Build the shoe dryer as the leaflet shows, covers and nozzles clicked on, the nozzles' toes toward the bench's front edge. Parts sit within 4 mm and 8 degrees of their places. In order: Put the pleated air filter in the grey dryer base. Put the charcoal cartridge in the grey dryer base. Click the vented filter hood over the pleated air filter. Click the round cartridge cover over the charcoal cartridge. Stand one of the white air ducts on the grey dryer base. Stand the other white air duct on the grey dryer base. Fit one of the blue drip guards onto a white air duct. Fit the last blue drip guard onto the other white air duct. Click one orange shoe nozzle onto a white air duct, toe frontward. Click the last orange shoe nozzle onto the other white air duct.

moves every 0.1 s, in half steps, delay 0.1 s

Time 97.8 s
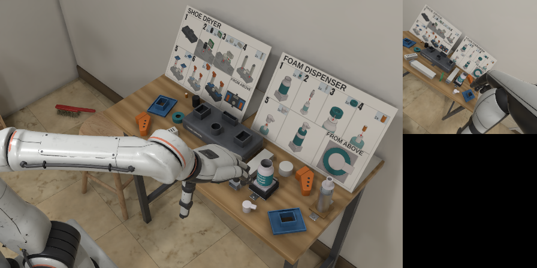C545 R495717419499600500572500570136t521485675i530648677m506649678r482650673l460647646e372656395

hold
Ri499500500m500497500
Ri497500500m500473498r500485502l500497502
Ri494500500m501437479r501441491l502469509
Ri493500499m502423446r502416458l509424494
Rm503443439r503428424l511413455
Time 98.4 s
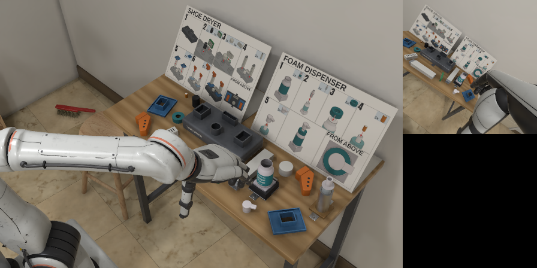C545 R495717419499600500572500570128t521485675i527648677m506618674r482628674l460639650e372656395

Rm502476456r501466433l506444432
Rr501494464l502483451
Rm500498491l501501480
Rm500500493r501500497l501502494
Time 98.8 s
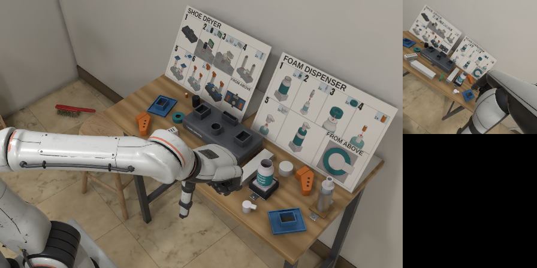C545 R495717419500600500572500570097t521484675i522643678m509562612r485557597l469554592e372656395

B501505501
Rl500501496 B505517502
B510532504
B513544506
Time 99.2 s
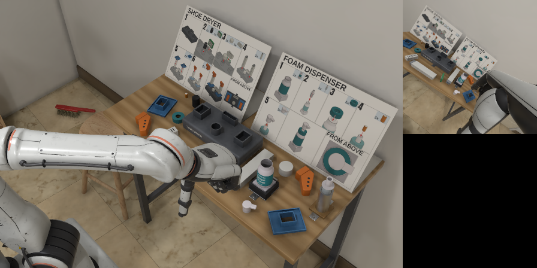C545 R493717423499600501571500570097t521484675i522643678m509562606r486557594l470556585e369656402

B514549507
B514546507
B511538506
B507524504
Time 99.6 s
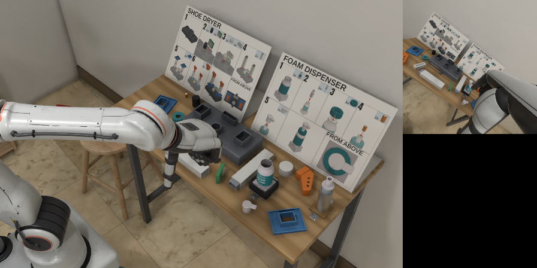C545 R483717443499600500570500571097t521484675i522643678m509562605r486556594l469555585e361656416

hold
hold
hold
hold
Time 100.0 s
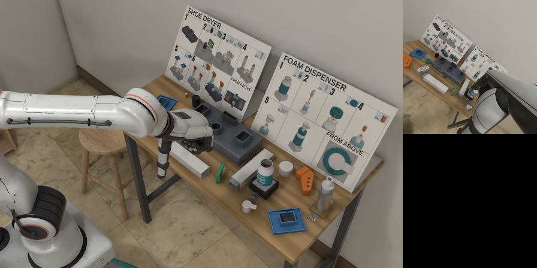C545 R480717449500600500570500572097t521484675i522643678m509562605r486556594l469555585e358656421

hold
hold
hold
R507498509500498500500t500504501i499498500
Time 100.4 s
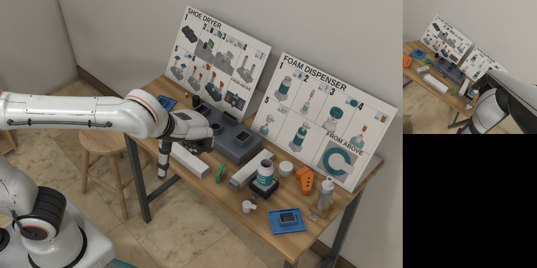C545 R480717449499600500570500572097t521484675i522643678m509562605r486556594l469555585e358656421

R513496520500494500500t500509501i499492500
R526498538500490500500t500514501i500491500
R538506556500486500500t500514501i500493499
R548520570500484500500t500512500i500493499
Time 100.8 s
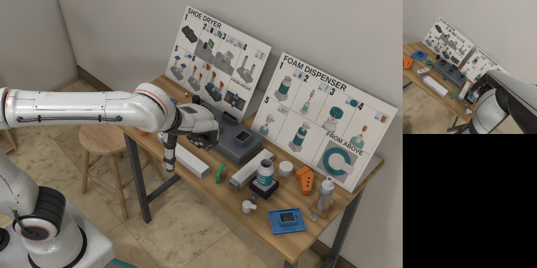C545 R485717457499600500564501577078t522498677i521632678m509562605r486556594l469555585e366654420

R553534577502482498500t500512500i500490500
R551548577502480498500t500511500i500489500
R548560572502480498500t500511500i500489500
R543570565503480496500t500510500i500489500
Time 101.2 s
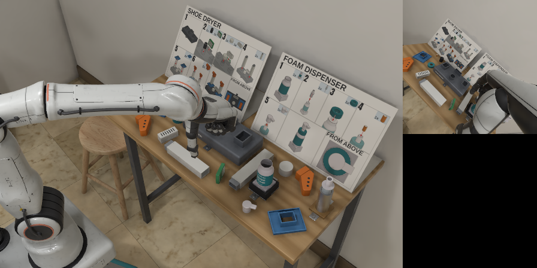C545 R495725472498600499554502584060t522510677i521621678m509562605r486556594l469555585e380653420

R538574556503480496500t500510500i500496500
R529574545503482496500t500503500i500495500
R523568532503486496500t500502500
R513552520503490496500r500501500
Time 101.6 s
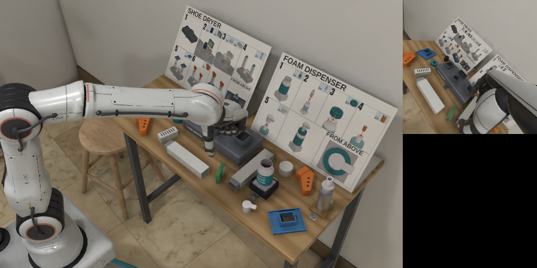C545 R503741483499600499541502591047t522520677i521613678m509562605r486556594l469555585e396653424

R507532509502494498500t500510499i501490499m500500497r500501497l501500498
R502512502502496498500t500501500i500498500m501500500r500501500l501500500
Rt499500500i500501500m500500501r500500501
Rt500497500l500500501
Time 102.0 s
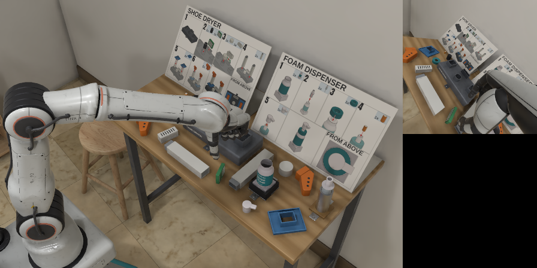C545 R504747486500600499537501593039t522524676i522607678m509562604r486557592l470555584e402655426

Rt500499500
R498500500
hold
R498504500
